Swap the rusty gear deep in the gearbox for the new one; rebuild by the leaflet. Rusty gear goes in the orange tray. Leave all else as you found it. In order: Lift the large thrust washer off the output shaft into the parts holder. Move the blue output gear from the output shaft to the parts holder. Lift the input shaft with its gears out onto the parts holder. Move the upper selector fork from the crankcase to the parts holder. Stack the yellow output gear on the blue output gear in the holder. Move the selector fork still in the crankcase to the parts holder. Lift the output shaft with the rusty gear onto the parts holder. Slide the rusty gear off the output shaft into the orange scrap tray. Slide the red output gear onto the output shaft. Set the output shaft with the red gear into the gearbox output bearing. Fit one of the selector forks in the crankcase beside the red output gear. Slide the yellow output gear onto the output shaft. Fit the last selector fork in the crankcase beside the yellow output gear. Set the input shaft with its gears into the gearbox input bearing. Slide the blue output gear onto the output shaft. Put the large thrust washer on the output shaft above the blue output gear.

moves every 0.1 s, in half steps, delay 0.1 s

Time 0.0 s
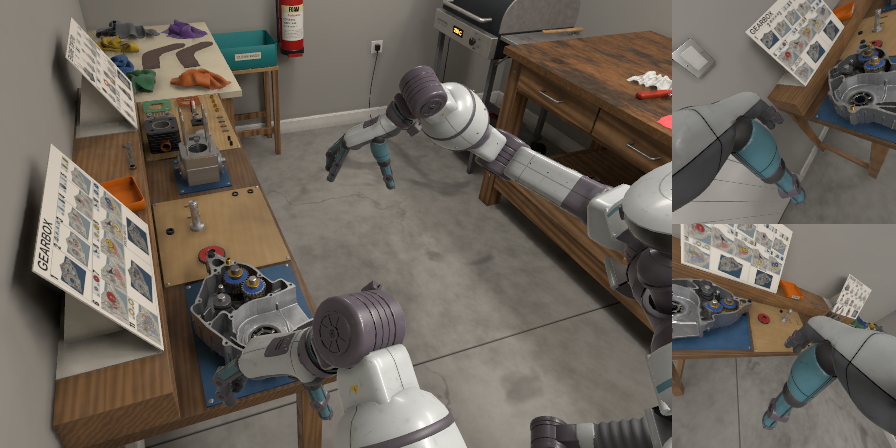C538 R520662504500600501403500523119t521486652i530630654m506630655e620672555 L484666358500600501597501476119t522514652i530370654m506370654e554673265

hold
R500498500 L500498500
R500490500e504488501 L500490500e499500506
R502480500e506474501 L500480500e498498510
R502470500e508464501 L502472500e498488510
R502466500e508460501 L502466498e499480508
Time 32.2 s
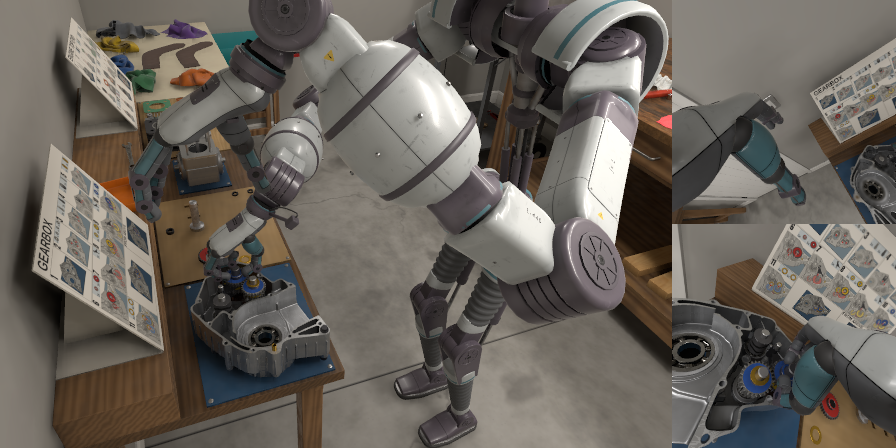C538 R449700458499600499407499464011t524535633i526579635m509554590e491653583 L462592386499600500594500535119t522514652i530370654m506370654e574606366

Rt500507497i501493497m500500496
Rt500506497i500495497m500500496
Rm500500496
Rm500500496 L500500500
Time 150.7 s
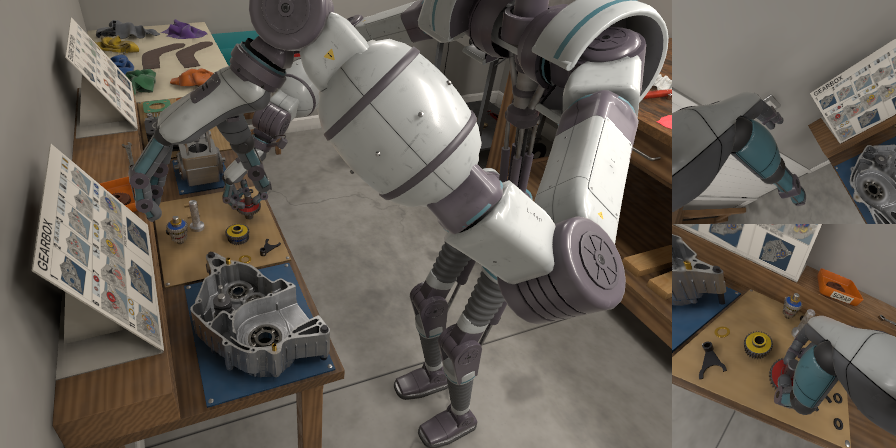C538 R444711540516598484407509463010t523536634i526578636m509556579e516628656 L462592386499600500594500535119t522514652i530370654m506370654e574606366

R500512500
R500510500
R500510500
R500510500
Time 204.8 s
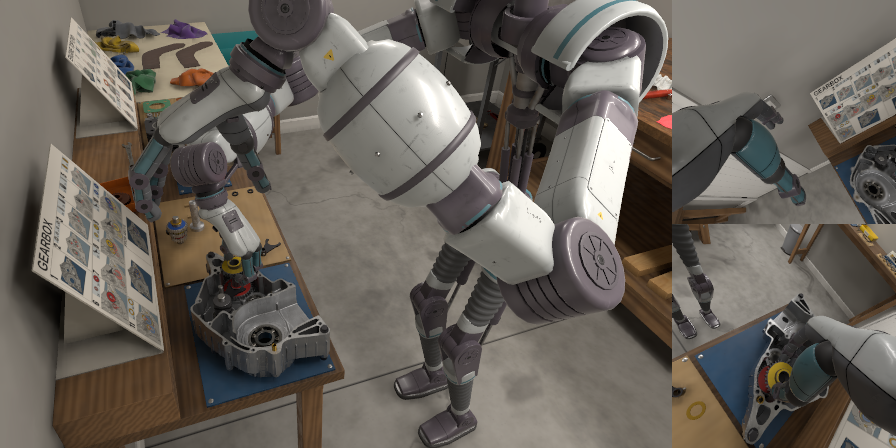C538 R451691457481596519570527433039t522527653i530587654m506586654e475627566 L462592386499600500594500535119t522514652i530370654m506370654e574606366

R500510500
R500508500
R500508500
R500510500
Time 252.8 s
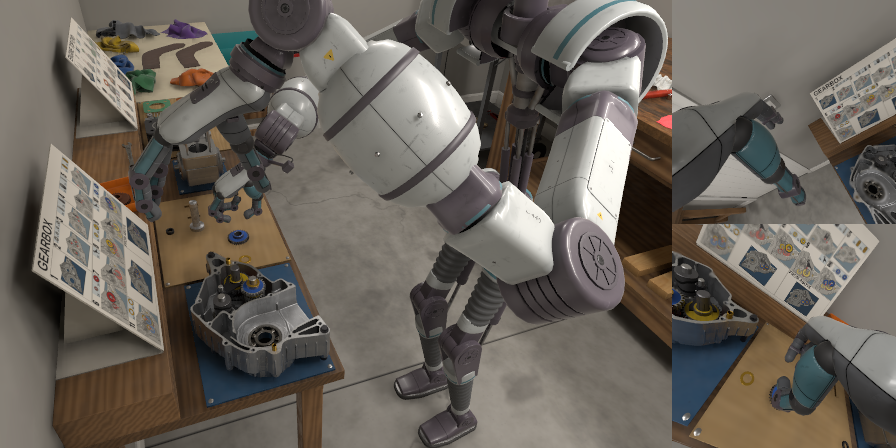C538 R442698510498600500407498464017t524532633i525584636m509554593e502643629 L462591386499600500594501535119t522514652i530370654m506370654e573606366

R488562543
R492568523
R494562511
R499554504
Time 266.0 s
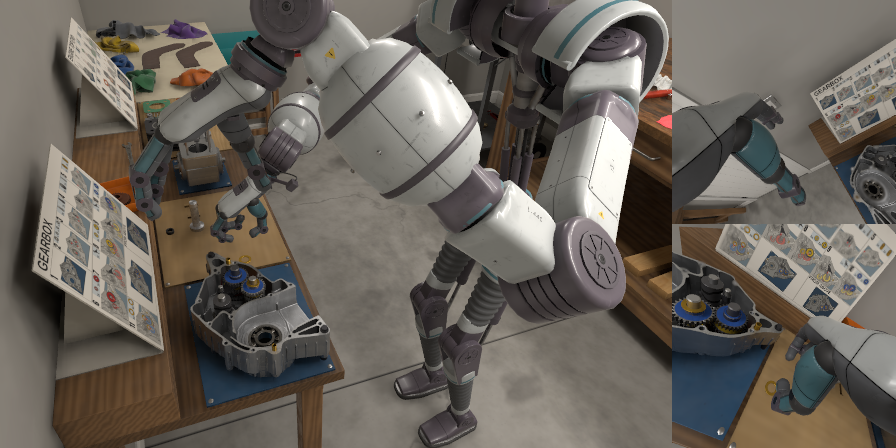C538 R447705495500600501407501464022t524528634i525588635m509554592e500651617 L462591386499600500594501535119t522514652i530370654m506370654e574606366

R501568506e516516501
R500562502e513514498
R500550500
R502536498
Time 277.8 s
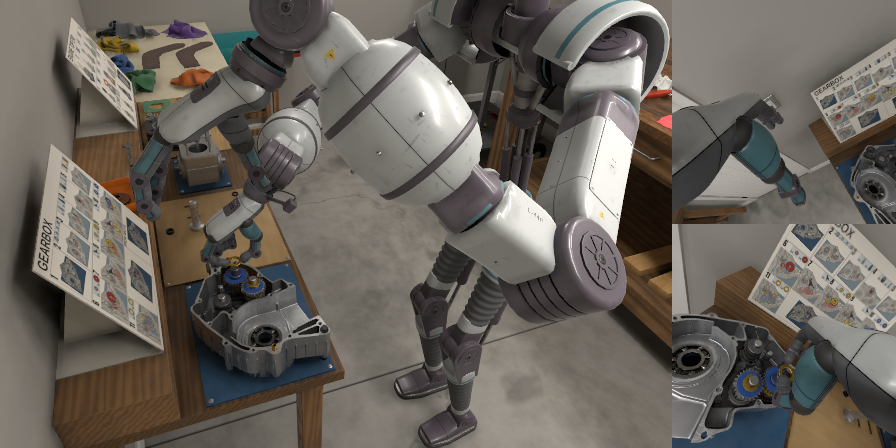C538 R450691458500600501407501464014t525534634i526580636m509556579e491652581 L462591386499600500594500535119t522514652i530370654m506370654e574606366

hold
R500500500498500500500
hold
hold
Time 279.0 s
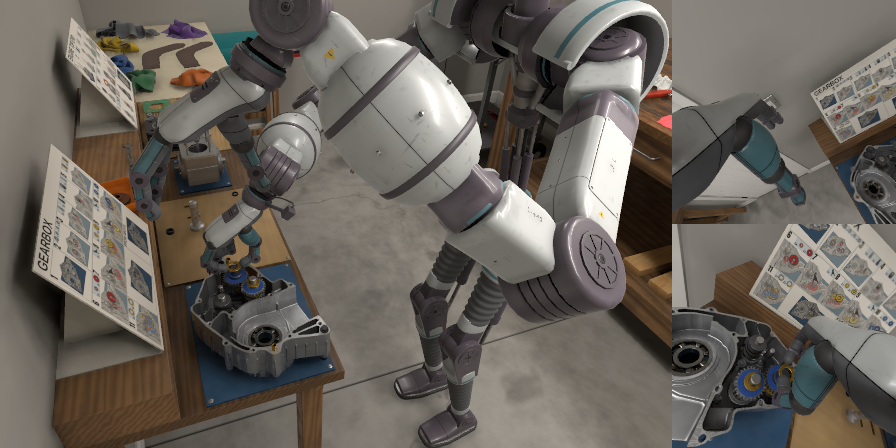C538 R449694458501600503407502464014t525534634i526580636m509556579e491653580 L462591386499600500594500535119t522514652i530370654m506370654e574606366

R500512500
R500514500
R500500500
hold
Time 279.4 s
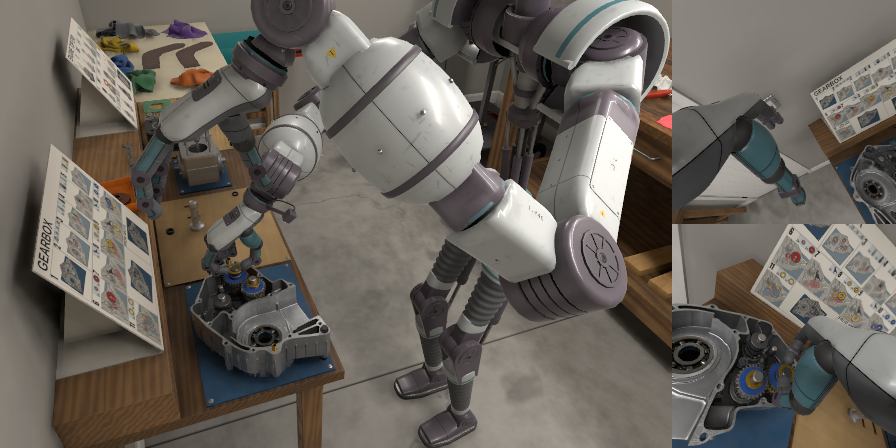C538 R449696458501600503407502464014t525534634i526580636m509556579e492654580 L462591386499600500594500535119t522514652i530370654m506370654e574606366

R496490499
hold
hold
hold
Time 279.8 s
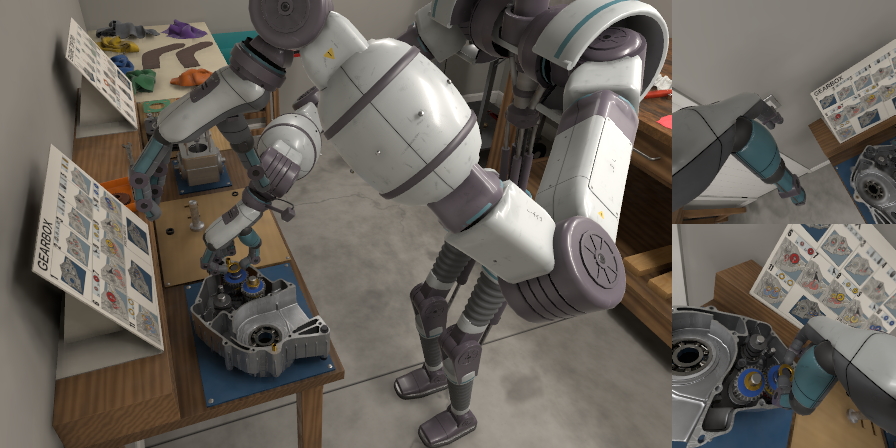C538 R449695458501600503407502464014t525534634i526580636m509556579e492653580 L462591386499600500594500535119t522514652i530370654m506370654e574606366

R500496500
R500494500
R500494500
hold
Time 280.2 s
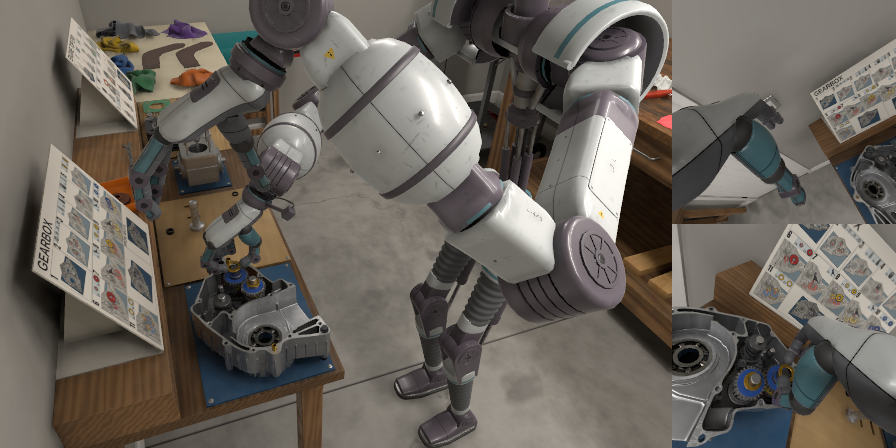C538 R449694458501600503407502464014t525534634i526580636m509556579e491653580 L462591386499600500594500535119t522514652i530370654m506370654e574606366

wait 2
R500500500498500500500 L500500500
R500500502494500499500t499512495
R500502502490500498500
R502502502488500498500
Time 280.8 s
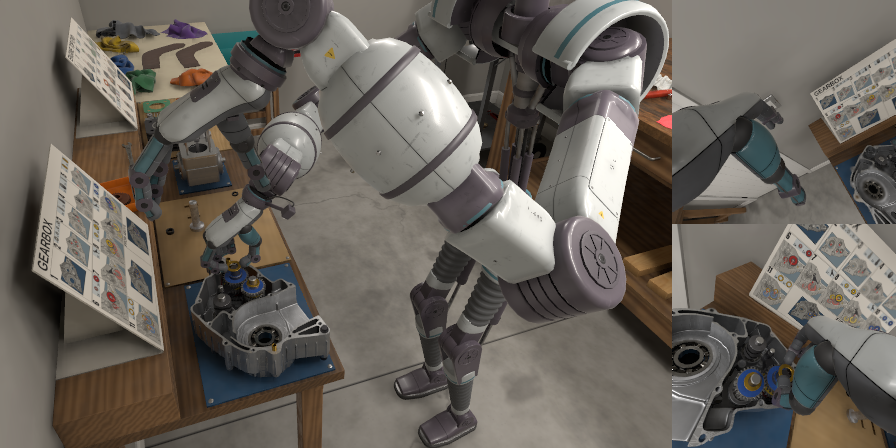C538 R449694458501600501407501464014t524534634i526580636m509556579e492653581 L462591386499600500594500535119t522514652i530370654m506370654e574606366

R502502500488500498500
R500506500
R500512500
R500512500
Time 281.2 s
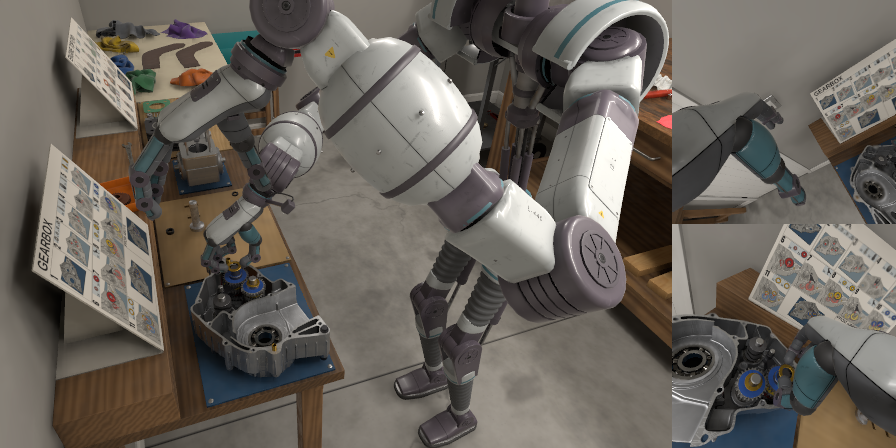C538 R449694458502600494407500464013t523534634i526580636m509556579e494655584 L462591386499600500594500535119t522514652i530370654m506370654e574606366

R500512500t502511495i502488495
R500500500t502508497i501491496m500499500
Rt502505499i501494498m500499502
Rt501500500i500499500m500499504
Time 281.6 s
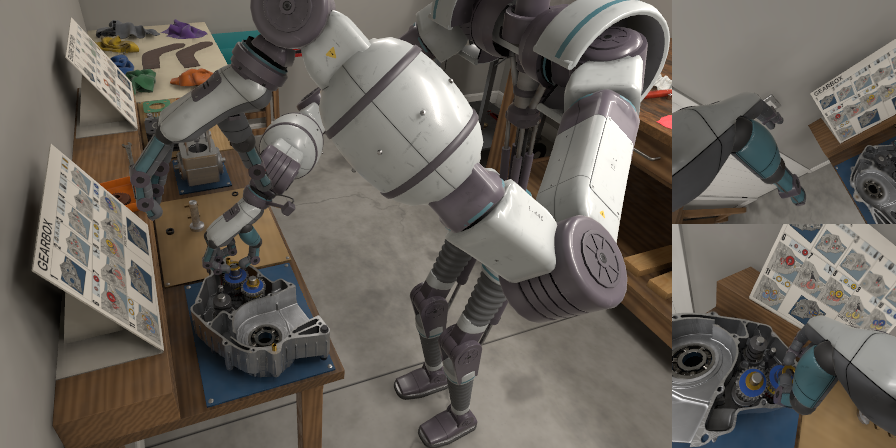C538 R449695458502600494407500464008t524537632i527575634m509556579e494656584 L462591386499600500594500535119t522514652i530370654m506370654e574606366

Rm500499505
hold
Rt499503500i500498500m500500504
Rt500503500
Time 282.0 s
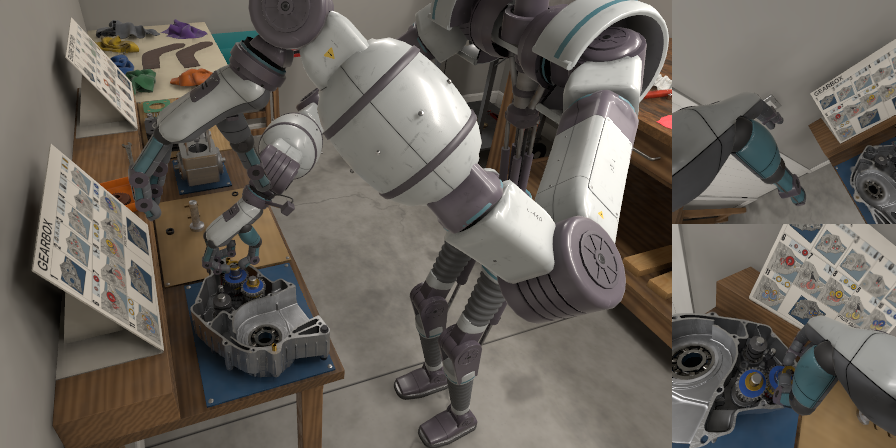C538 R449695458502600494407500464007t525537632i527575634m509554584e494656584 L462591386499600500594500535119t522514652i530370654m506370654e574606366

R500498500i500497500
R500494500t501503499i501496499m500500499
hold
Rt500504499m500500498
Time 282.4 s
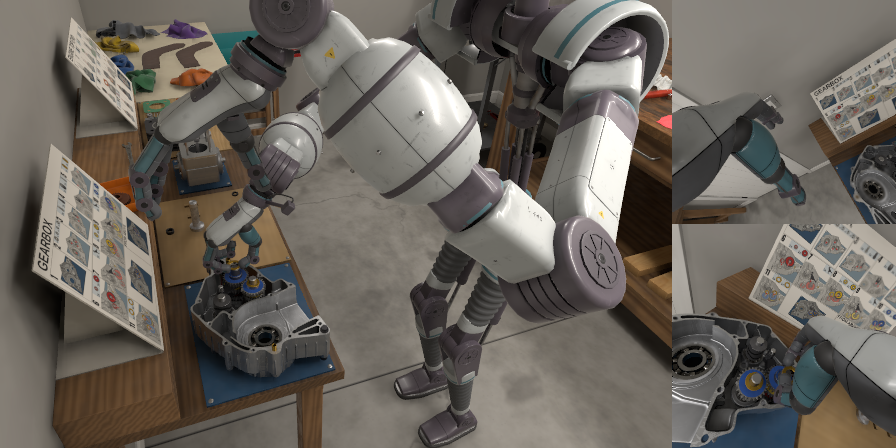C538 R449694458502600494407500464006t524537633i527574635m509555586e494655584 L462591386499600500594500535119t522514652i530370654m506370654e574606366

R500500502
L500500500
hold
R500500498
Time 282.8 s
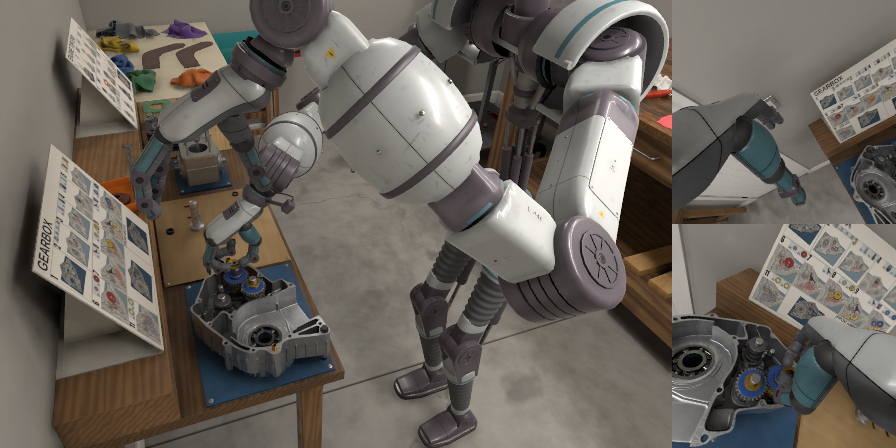C538 R449694458502600494407500464006t524537634i527574635m509555584e494655584 L462591386499600500594500535119t522514652i530370654m506370654e574606366

R503500496
R503500494
R503500492
hold
R501500496
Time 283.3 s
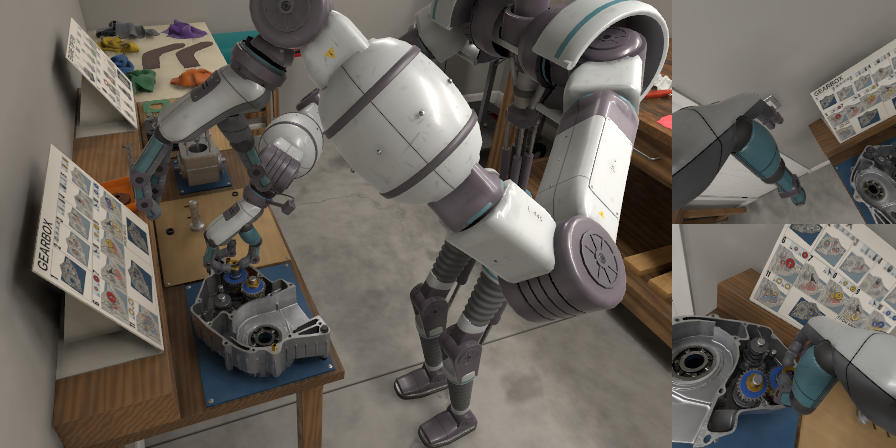C538 R449694457502600494407500464006t524537634i527574635m509555584e494656583 L462591386499600500594500535119t522514652i530370654m506370654e574606366

R501500496
hold
hold
hold
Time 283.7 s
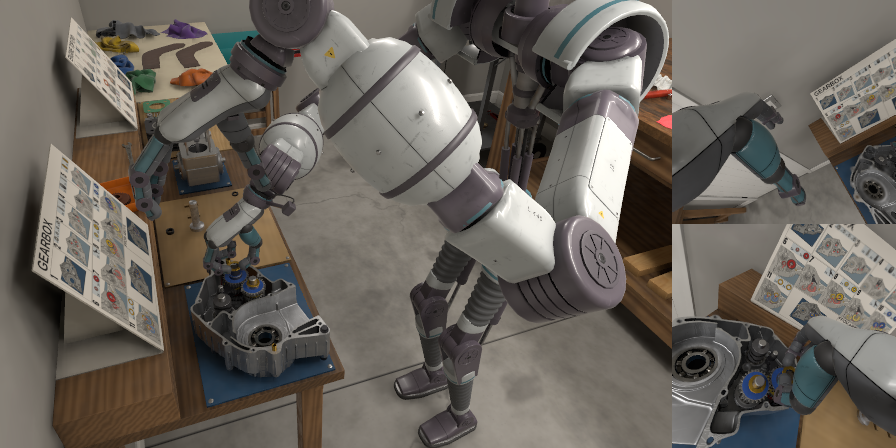C538 R450694456502600494407500464006t524537634i527574635m509555584e494656582 L462591386499600500594500535119t522514652i530370654m506370654e574606366

R500500500501500496500
R500502500502500490500
R500502500500500490500
hold
R500502500500500498500
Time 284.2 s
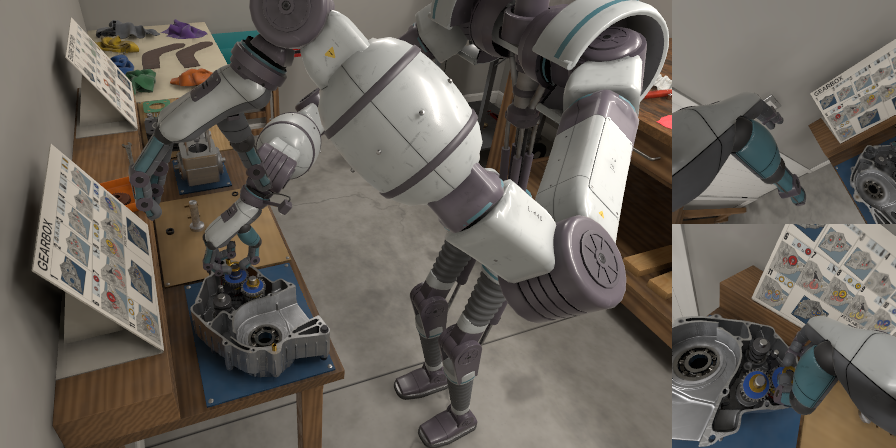C538 R450694456507600495407505464006t524537634i527574635m509555584e493655582 L462591386499600500594500535119t522514652i530370654m506370654e574606366

R498502500
R498502500
R500504500
R500504500
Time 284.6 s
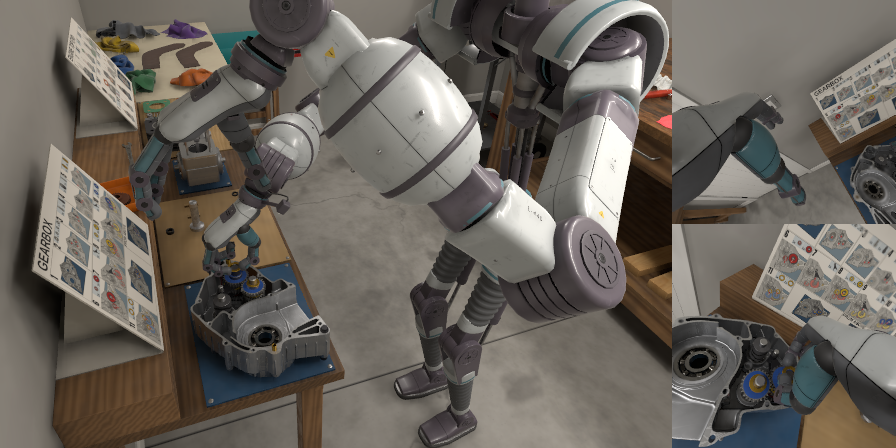C538 R450695456508600495407506464006t524537634i527574635m509555584e493655581 L462591386499600500594500535119t522514652i530370654m506370654e574606366

Rt501504498
R500502500
hold
R500504500
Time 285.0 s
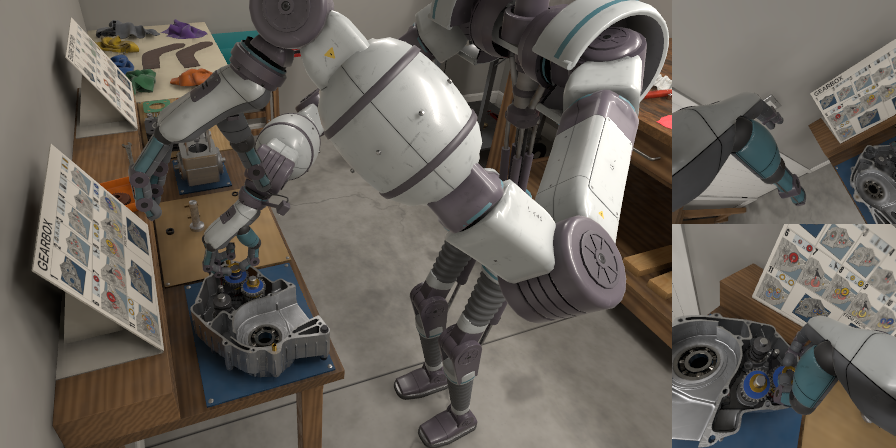C538 R450695456508600495407505464006t524538633i527574635m509555584e494656581 L462591386499600500594500535119t522514652i530370654m506370654e574606366

R500504500
R500506500
R500504500
R500506500
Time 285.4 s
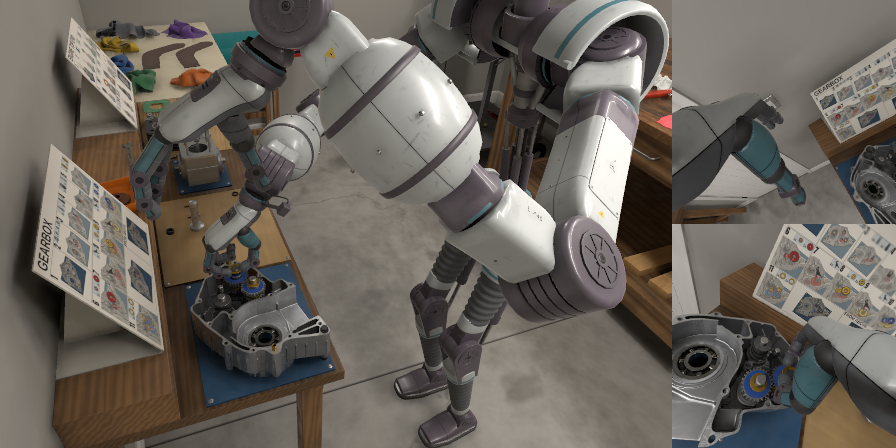C538 R450696456508600495407505464006t524538633i527574635m509555584e494656581 L462591386499600500594500535119t522514652i530370654m506370654e574606366

R500506500
R500508500
R500508500
R500506500
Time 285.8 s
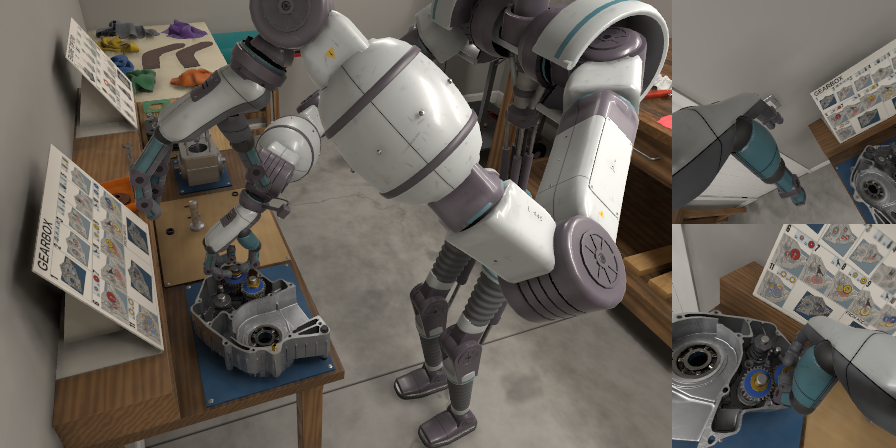C538 R450697456508600495407505464006t524538633i527574635m509555584e494656581 L462591386499600500594500535119t522514652i530370654m506370654e574606366

R500504500
R500504500
hold
hold
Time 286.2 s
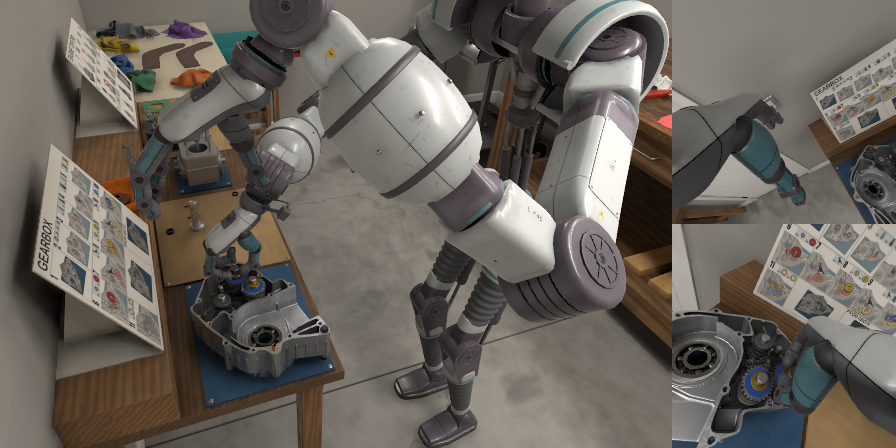C538 R450698456508600495407505464006t524538633i527574635m509555584e495657581 L462591386499600500594500535119t522514652i530370654m506370654e574606366

hold
Rt501503499i500498499
Rt500501500i500499500
Rt500499500i500501500
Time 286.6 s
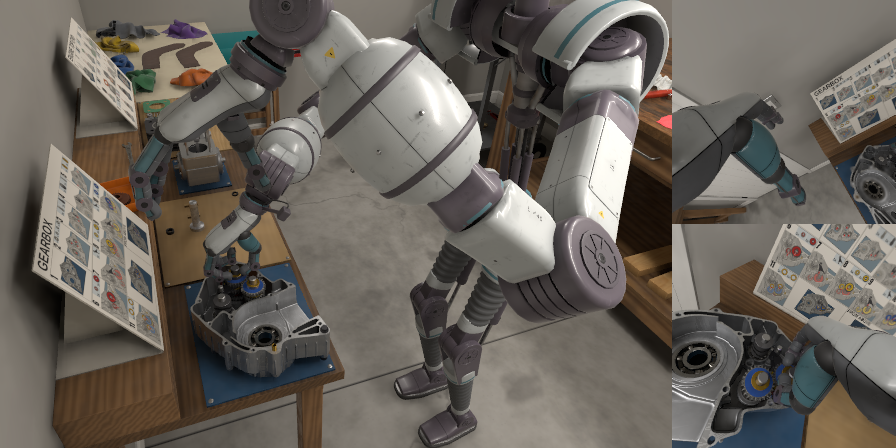C538 R450699456508600495407505464006t525538633i527574635m509555584e495657581 L462591386499600500594500535119t522514652i530370654m506370654e574606366

hold
Rt500498500i500502500
Rt500497500i500504500m500500502
Rt500495500i499507500m500500505
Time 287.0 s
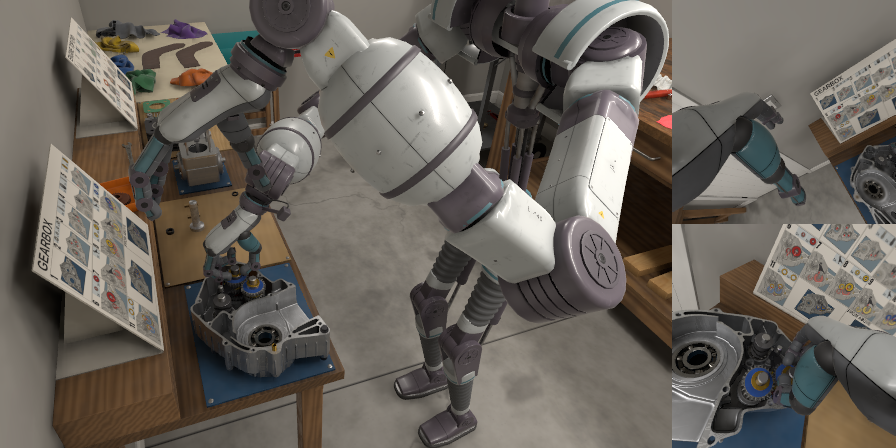C538 R450699456508600495407505464008t524536633i527576635m509555585e495657581 L462591386499600500594500535119t522514652i530370654m506370654e574606366

Rt500493500i498510500m500500506
Rt500492500i498510500m500500505
Rt500495500
Rt500499500m500500502
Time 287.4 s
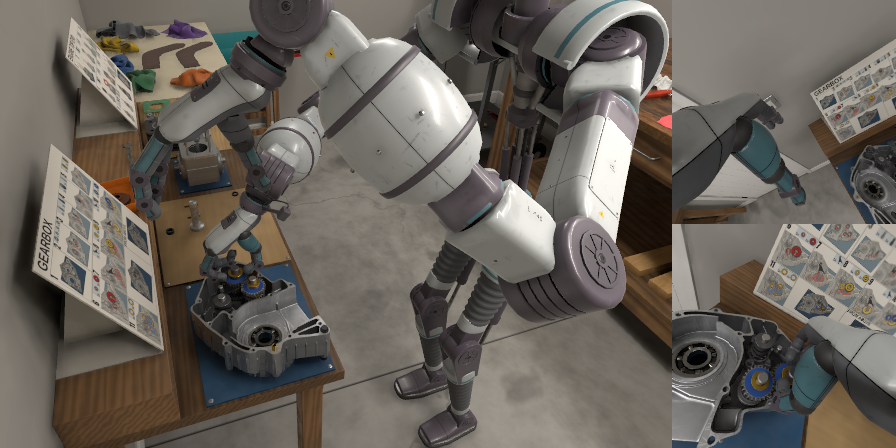C538 R450699456508600495407505464023t524527633i525588635m509554592e495657581 L462591386499600500594500535119t522514652i530370654m506370654e574606366

hold
R500496500
R500482500
R500464500
R502446502e484478501
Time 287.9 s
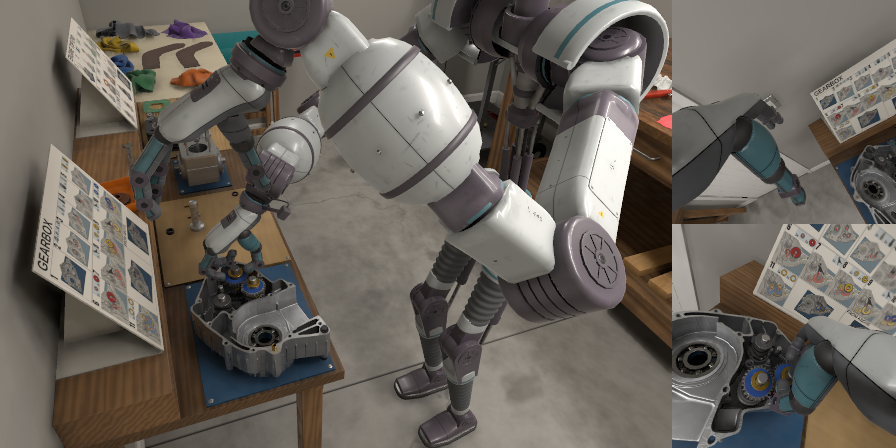C538 R450697456508600495407505464023t524528633i525589635m509554593e494657581 L462591386499600500594500535119t522514652i530370654m506370654e574606366

R505436505e481474505
R511432516e484476511
R522434526t500498500i500502500e488482520
R531432540t499494502i499505502e490482533
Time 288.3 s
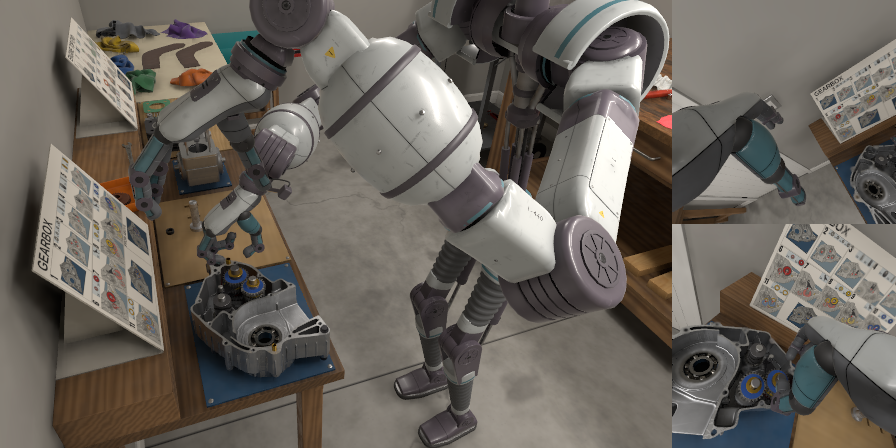C538 R451683458508600494407505464023t524528633i525589635m509554593e491651584 L462591386499600500594500535119t522514652i530370654m506370654e574606366

R536434547t496491509i498508508
R529448540t496490513i497509512
R520466526t498492514i497510515
R510484512t502490511i499506510
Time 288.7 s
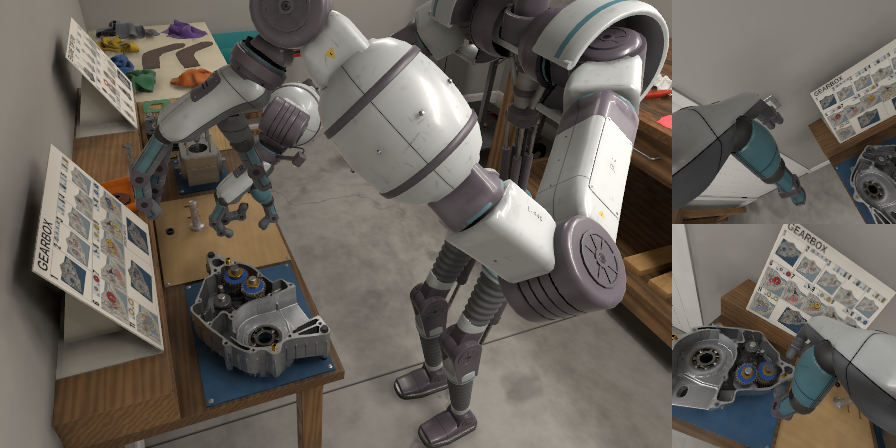C538 R458671467507600494407505464040t521517645i522600647m509554593e490649590 L462591386499600500594501535119t522514652i530370654m506370654e574606366

Rt502492506i500506505
Rt502495502
hold
Rt501499500
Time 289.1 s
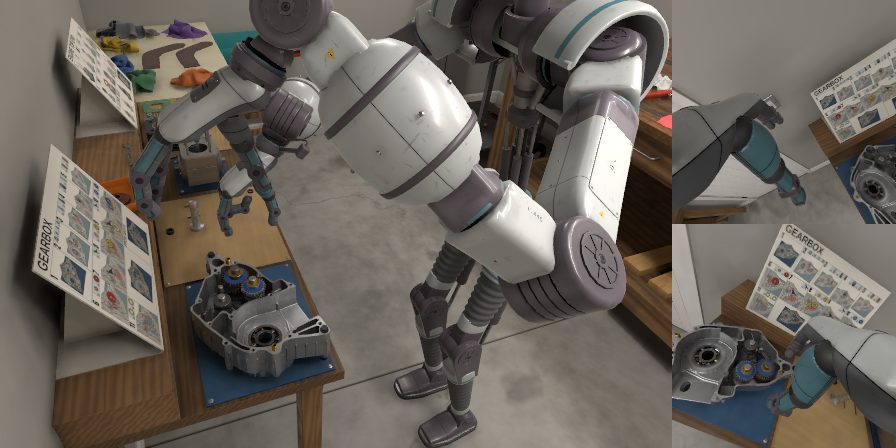C538 R459670468508600495407505464052t523508653i521608654m509554593e490648591 L462591386499600500594500535119t522514652i530370654m506370654e574606366

Rt498500500
Rt498500500
hold
hold
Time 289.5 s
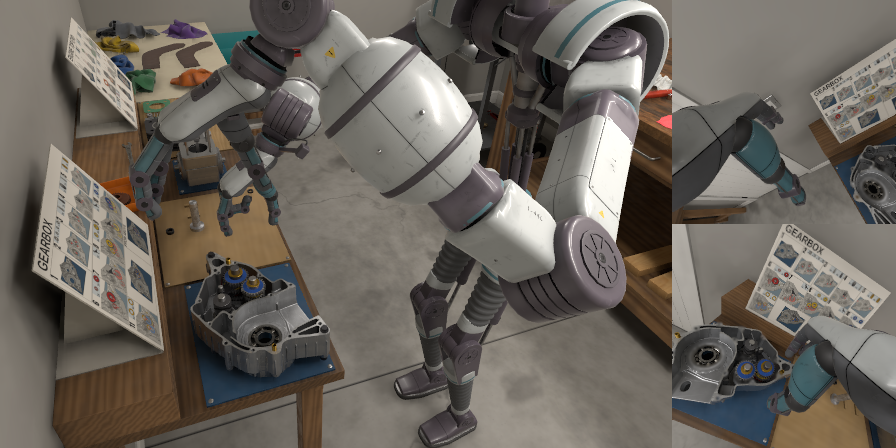C538 R459670468508600495407505464053t521508653i521608654m509554593e489648591 L462591386499600500594500535119t522514652i530370654m506370654e574606366

hold
hold
hold
hold
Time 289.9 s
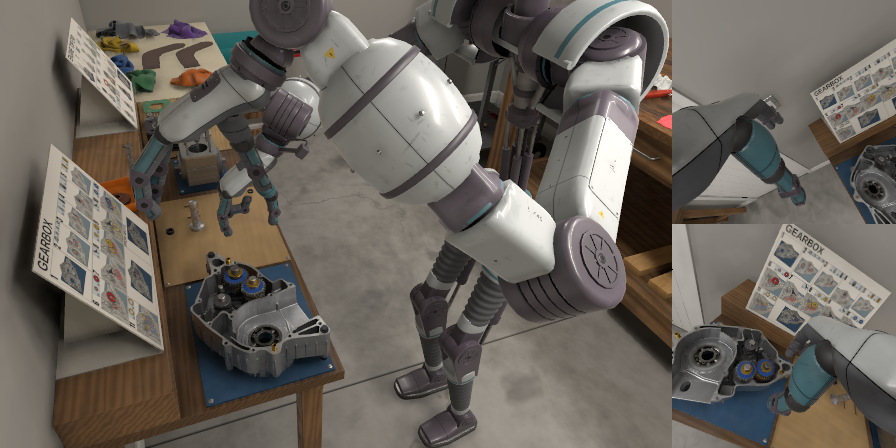C538 R459670468508600495407506464053t521508653i521608654m509554593e489648591 L462591386499600500594500535119t522514652i530370654m506370654e574606366

hold
hold
hold
hold
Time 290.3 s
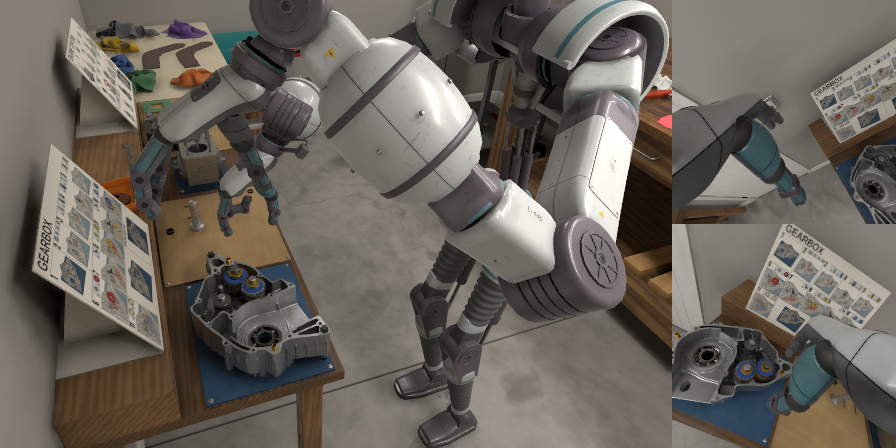C538 R459670468508600495407505464053t521508653i521608654m509554593e489648591 L462591386499600500594500535119t522514652i530370654m506370654e574606366

done
